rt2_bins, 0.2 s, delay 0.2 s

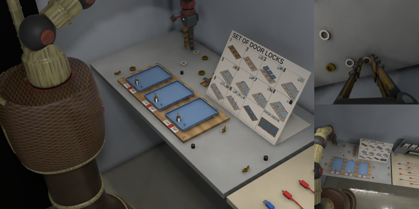R 741 393 842, 0 0 -100, -3 100 0, 27. Base. Camera 86 -1443 1959, 19 77 -61, 95 -31 -10

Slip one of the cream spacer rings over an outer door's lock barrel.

0 128 128 136 128 128 128 253 128 128 128
